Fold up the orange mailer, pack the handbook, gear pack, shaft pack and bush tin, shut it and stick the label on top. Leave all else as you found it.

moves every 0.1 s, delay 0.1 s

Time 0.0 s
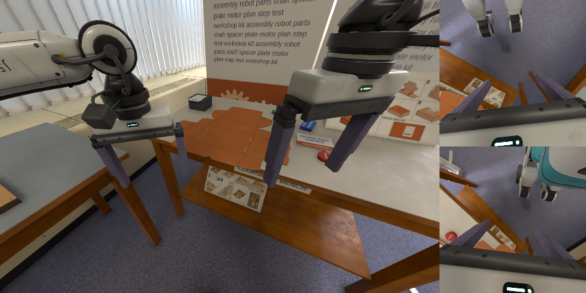C536 R538552299500600500404500473128e606485267 L460571313500600500404500474128e401513268 E485536

hold
R500497500 L500497500
R500490500e500491500 L500490500e500491500
R500482500e500482500 L500482500e500482500
R500479500e500478500 L500479500e500478500
R500480500e500479500 L500480500e500480500
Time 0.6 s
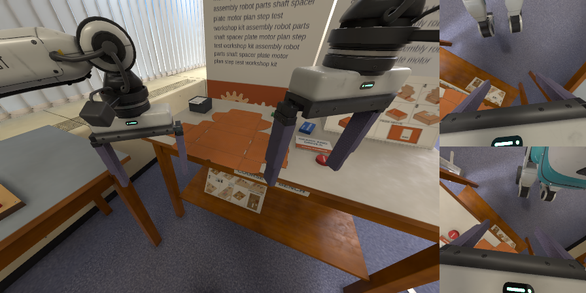C536 R538551299500600500404500473128e606486267 L460570313500600500404500474128e401514268 E485536

R500484500e500482501 L500484500e500483500
R500492500e500490501 L500493500e500491500
R500499500 L500499500
hold
hold
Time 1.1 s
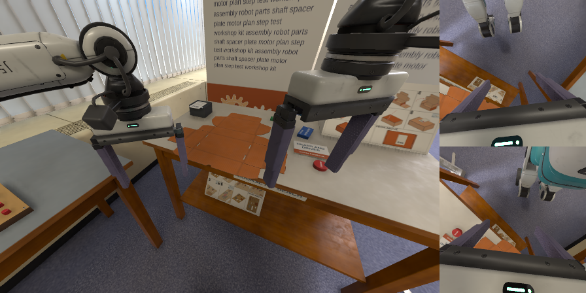C536 R538552299500600500404500473128e606485267 L460571313500600500404500474128e401513268 E485536

hold
hold
B504500494
B513500481
B524499466
L501501502 B533498452
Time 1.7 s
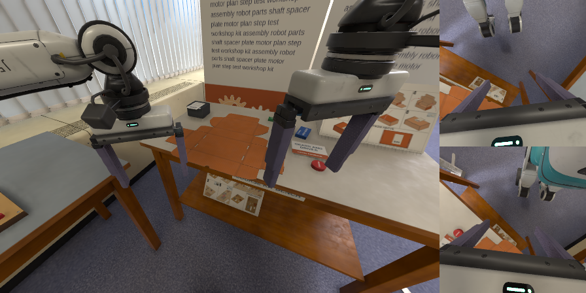C536 R538552299500600500404500473128e606485267 L460571313500600500404500474128e401513269 E485536

R501500501 B540498442
R501500500 B544498435
B547497432
B546497432
B543497437
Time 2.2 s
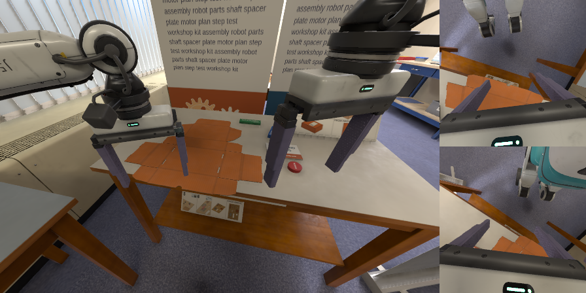C536 R538552299500600500404500473128e607485267 L460571313500600500404500474128e401513268 E485536

B537498445
B530499456
B520499469
B510500484
R500499499 L499499498
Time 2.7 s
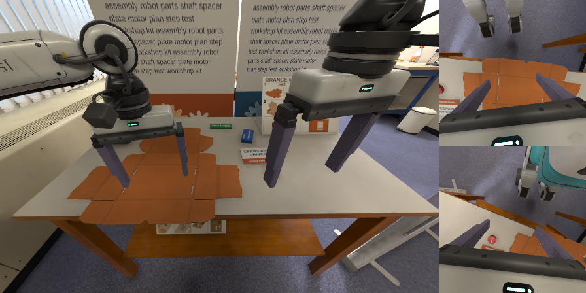C536 R538552299500600500404500473128e606485266 L460571313500600499404500474128e401513268 E485536

hold
L500500500
L501500501
hold
hold
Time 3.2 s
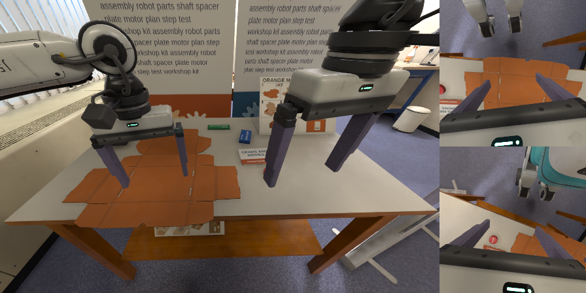C536 R538552299500600500404500473128e606485267 L460571313500600500404500474128e401513268 E485536

hold
R499499501499502502500
R495498503498506507500
R491495507496512513500e511509497
R488491513493518519500e514511494
R485486520491523524500e519517495
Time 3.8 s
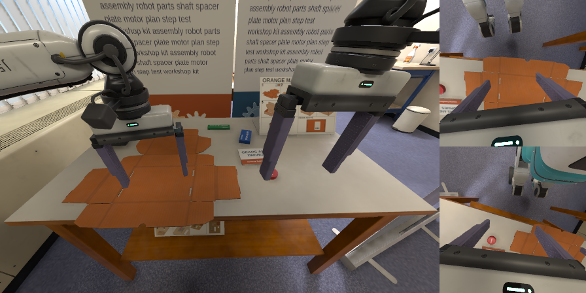C536 R536551300489599497402489483128e609487266 L460571313500600500404500474128e401513268 E485536

R486481529489527529500e523524495
R490475539486531533500e525529495
R497471549484534536500e525533495
R507470559482536538500e525537495
R520473568480537538500e523541497
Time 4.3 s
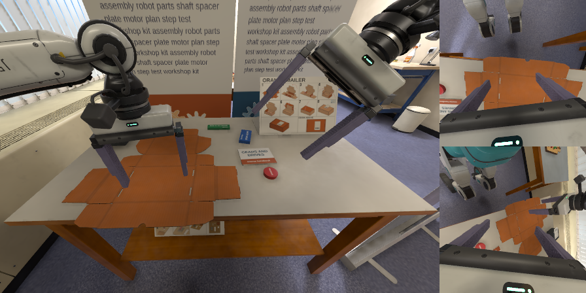C536 R530539319434575497431441542128e622501264 L460571313500600500404500474128e401513268 E485536

R533481573479536537500e519542499
R543492573478534536500e515542500
R549505570477531534500e512542500
R551517564478528530500e508539502
R548526555480525525500
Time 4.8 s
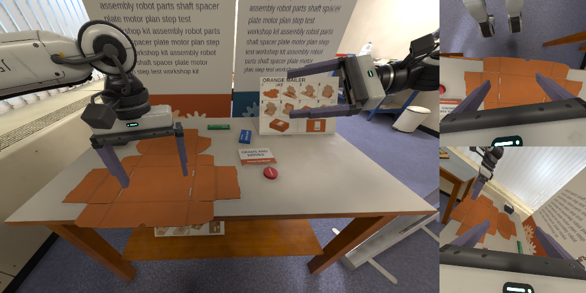C536 R550532358408520533521453586128e631524263 L460571313500600500404500474128e401513268 E485536

R540529545482521521500
R532528534485516517500
R523524524490511512500
R513515514494507506500
R505506506497503502500
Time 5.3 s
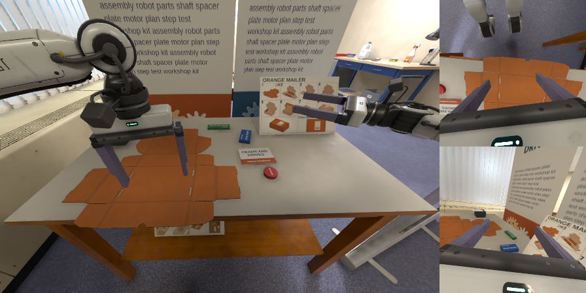C536 R570546381421502561561496579128e632539265 L460571313500600500404500474128e401513268 E485536

hold
hold
hold
hold
hold
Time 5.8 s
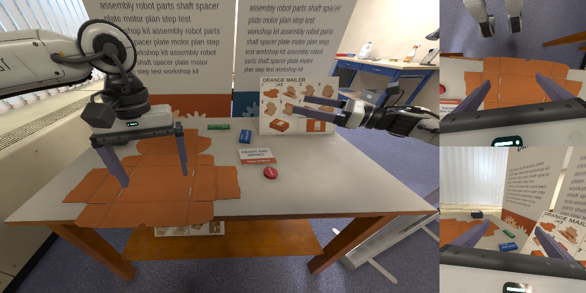C536 R572548382422502563563499578128e632540265 L460571313500600500404500474128e401513268 E485536

R499500499
hold
hold
hold
R493504509496503498460e499515504 L492503506501496499460
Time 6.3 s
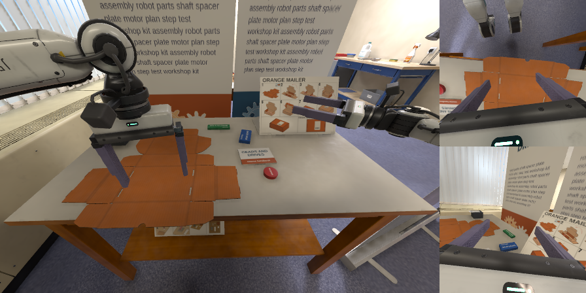C536 R572548382422502563563499578128e632539265 L460571313500600500404500474128e401513268 E485536

R485508518492505496460e495527512 L483505512502491499460
R482508522492506496460 L479506514502489498460
R479509522490507495500 L477507516503488498500
R474513521488509494460 L474509519504486498500
R470515517487510494460 L471510520504485497460
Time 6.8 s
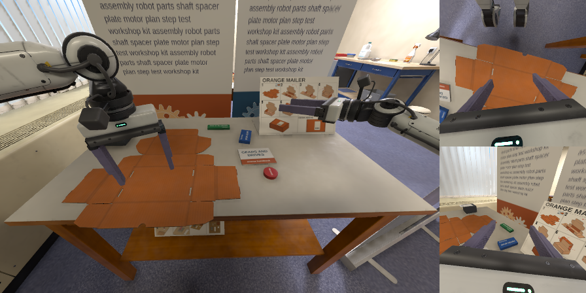C536 R562552392430519569571506571085e629550272 L450574320503600504410504456100e396516265 E485536

R467519508486510494460 L470509521504484497460
R465522499486510493460 L469509522504484498460
R463525494486510493463 L469510522504484498460
R462526493486510493500 L468510522504483497469
R462525493486510493500 L468510523504483497500
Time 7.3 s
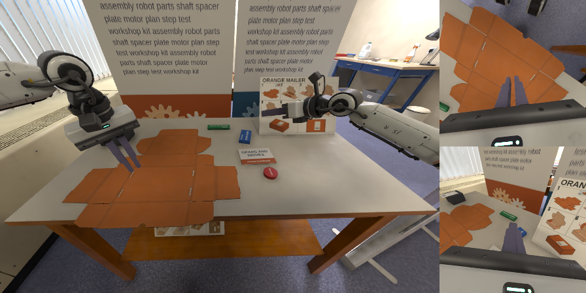C536 R544563394445542572582512556000e622550284 L435579331505599512426512434010e389521262 E485536

R461524492486511493500 L469510523504483498500
R461525492485511493500 L469509522505483498500
R461524492485510493500 L468510522505484497500
R461525492486510493500 L467510523504484497500e498503498
R462525490486510493500 L468510523504483497500e500504501
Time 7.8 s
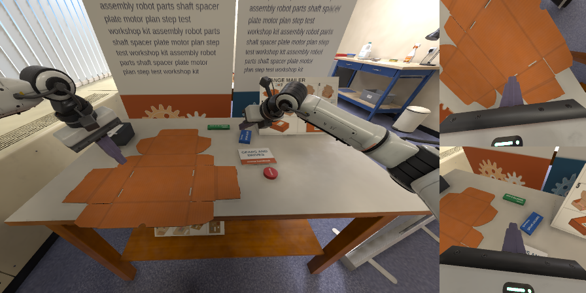C536 R520578389468570564593512533000e603554303 L415585345506597522455522413000e386526260 E485536

R464524487486510493500 L469509522504483498500
R468521481486510493500 L469510522504483498500
R474518473486509493500 L469510523505483498500
R480516466486509493500 L469510522505483498500
R485515460485510493500 L468509522505483498500
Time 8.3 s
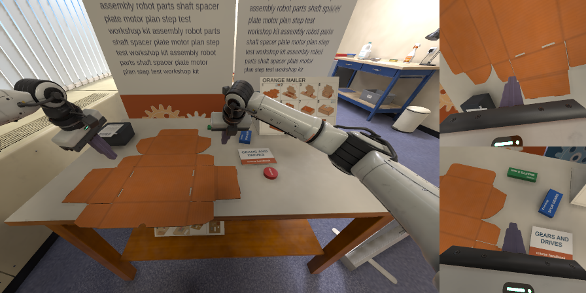C536 R502590378489588546599505512000e576552315 L397591357502595530487530406000e388529262 E485536

R490510465488508494500 L475508518504487498500
R496504482 L488504509502494499500
hold
R501501500499500500500 L501499501
hold
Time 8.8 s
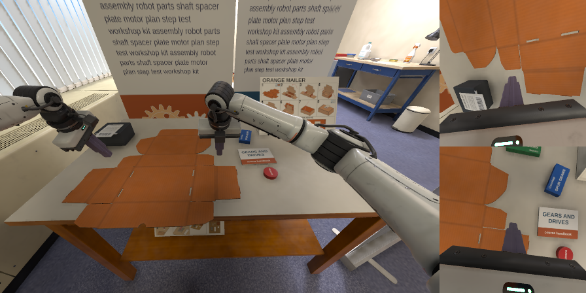C536 R499593367499594535600500503000e566552317 L389593363499594534503534406000e390532265 E485536

hold
hold
Le499508500
Le499515501
Le500516502
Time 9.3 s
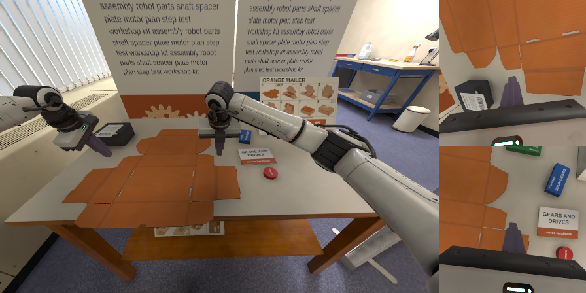C536 R499593367499594534600500503000e566552317 L389593364499594534502534406000e390534265 E485536

R500500500 L500500500e501516502
Re500501500 Le502515502
Le504515502
Le504515503
Le504515502
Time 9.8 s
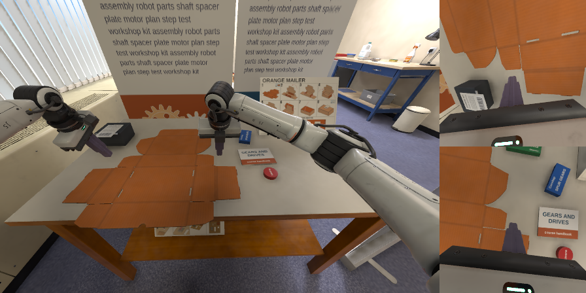C536 R499594367499594534600500503000e566552317 L389594364499594534502534406000e391543266 E485536

Le505514503
Le507514504
Le508514505
Le508512505
hold
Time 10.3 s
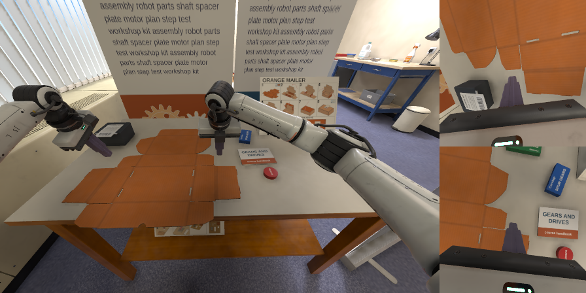C536 R499593367499594534600500503000e566552317 L389593364500594534502534406000e394550268 E485536

hold
hold
hold
Re502492501
Re507483501
Re508478501
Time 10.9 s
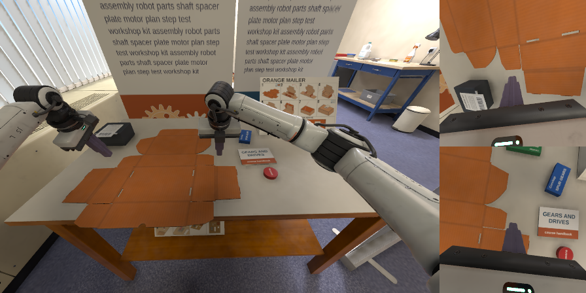C536 R499593367500594534600499503000e566550317 L389593364499594534502534406000e395552269 E485536

Re506475501
R499500500e505474500 Le500501499
Re504476499
Re503474498
Re501478498
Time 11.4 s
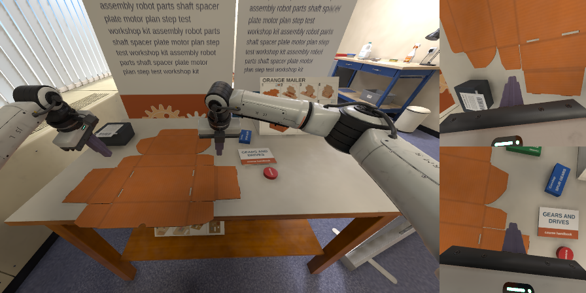C536 R499594367500594535600499503000e569537317 L389593364499594534502534406000e395552269 E485536

R500499500
hold
hold
R500519499 L499518499
R499534498 L499534498
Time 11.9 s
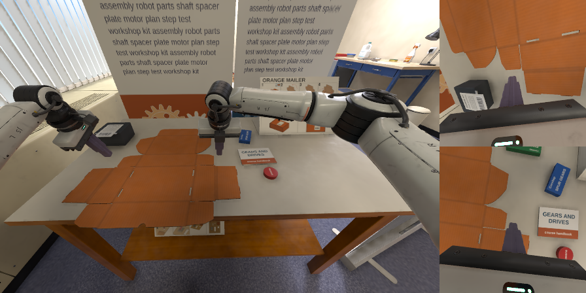C536 R499593367499594534600500503000e569531317 L389593364499594534502534406000e395552269 E485536

R499530499 L499531499
R499516499 L500516499
R498506496 L502505496
R497502495500499500500 L504501492500499500500
R502500501500495500500 L510501483500494500500
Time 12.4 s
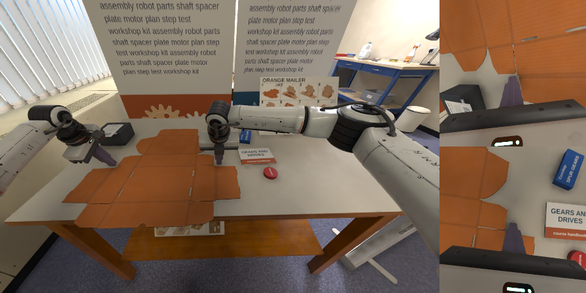C536 R498605365499594534600500503000e569537317 L389605362499594534502534406000e394559266 E485536

R508499508500492500500 L515500477500491500500e489517483
R507498509500494501500 L509499485
R504496507 L500496498499498499500
R503485506 L496485504
R500473505 L497473503500500499500
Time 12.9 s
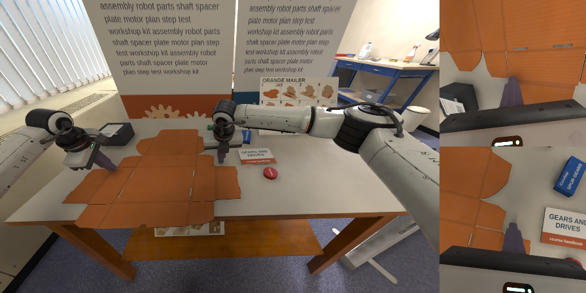C536 R500605368496594534599500512000e573537317 L393604356496594534511534407000e390563261 E485536

R483476495 L502473489501500496500
R464486484501500499540 L506481473502499492500
R454493480501500499540e463491502 L506491463503498488500
R452496479501500500540 L506496459504498484500
R451498480501500500540 L505498458504499483500
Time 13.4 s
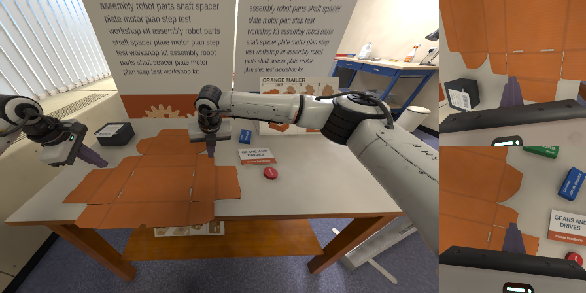C536 R488595364496594535599500512000e562532317 L394593346506593537517536408000e384563254 E485536

R450498480501500500540 L504499458503499483500e482516454
R451498479502500501540 L505499458503498483500e485514452
R454501480502500501540 L505499458503498482500e487511448
R464517485501500500531 L505499458503499482500
R477532491 L506500459504499483500
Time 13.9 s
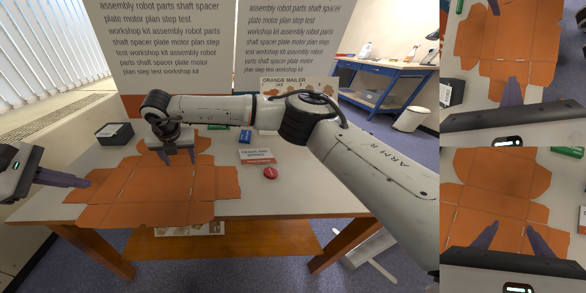C536 R463594353496593537599500511080e537531314 L397592325530585544530536412000e374571226 E485536

R490529496 L510502462504499483500
R497518499 L514504465503499483500e506511453
R500509500 L519508469503499484500e515524461
L524513471503498484500e522531464
L527515473503498483500e529534465
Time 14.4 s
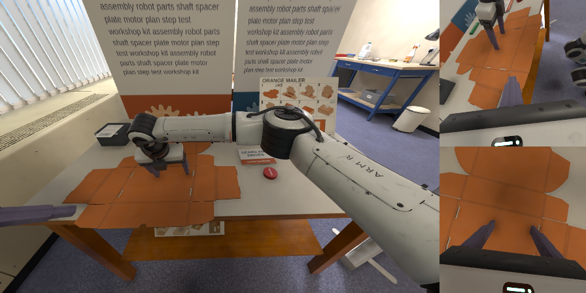C536 R454605350496593538599500511100e531537313 L403594303555566552544530416000e374576198 E485536

L528516474504499483500
L528516474504499483500
L527515475503498484500
L517510484502499490500
R500505500 L506504495
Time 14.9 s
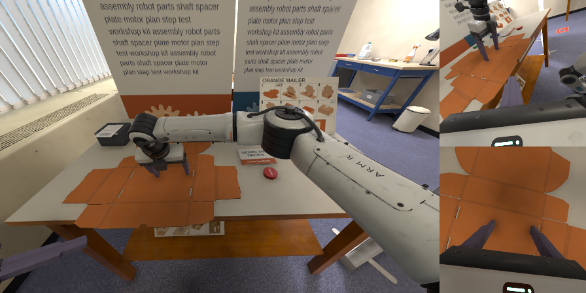C536 R454605350496593538599500511100e531537313 L417601289569544558555522419000e394594180 E485536

L501501500499501499500
hold
L498501502
L487503507500504500500
L477507512500508500500
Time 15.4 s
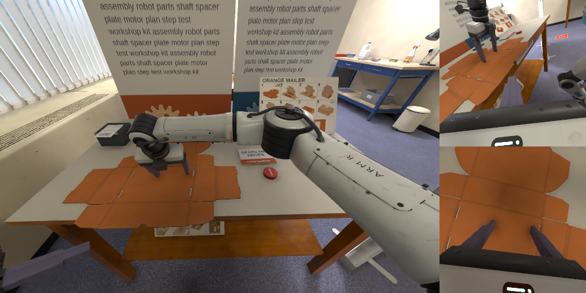C536 R454605350496593538599500511100e531537313 L420603287571539559556519420000e396595179 E485536

L490517512500507500500
L512525510
L525529508
L527527508
L521517511
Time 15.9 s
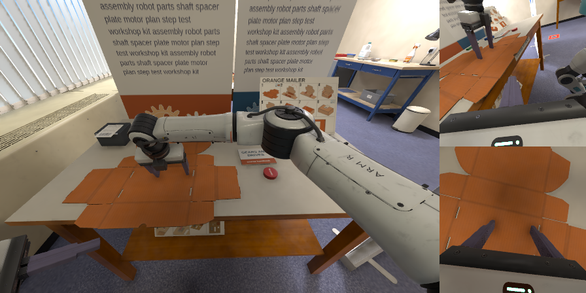C536 R454605350496593538599500511100e531537313 L419611292576538552549519415000e394597187 E485536

L513505516
L510500518
L509499518
L506498511
L502495504
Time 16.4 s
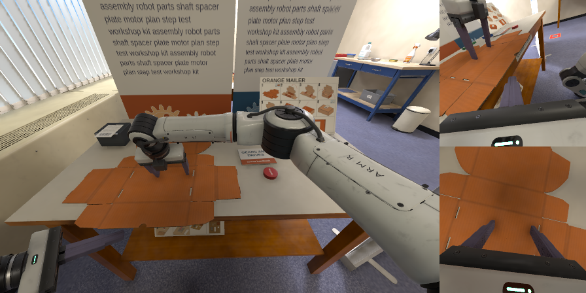C536 R454605350496593538599500511100e531537313 L428617300576539553549519415000e396600193 E485536

L500486500500500501500
L499476499500500502500
L499472501500502505500
L499472505500504508500
L500473510500505509500
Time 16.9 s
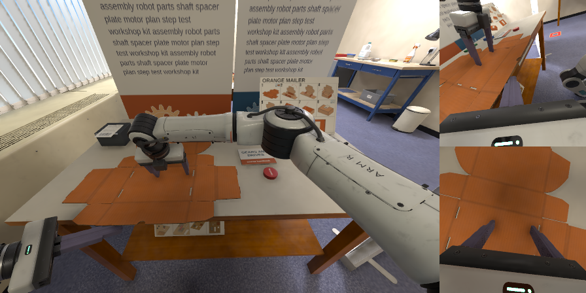C536 R454605350496593538599500511100e531537313 L429608302575542552547521415000e391597195 E485536

L500474515500505510500e482486530
R500508500 L501476519500505511500e484486537
L501479522501506512500
L501483526501506513500
L501488529501506513500
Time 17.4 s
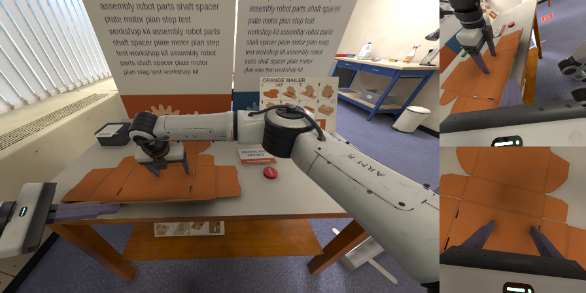C536 R454604350495592538599500511100e531536313 L429594309569558544533529410000e381588212 E485536

L501494531501507513500
L500499531501507513500
R500508498499499499500 L501505531502506512500
L501509529502505512500
L501508519501503508500
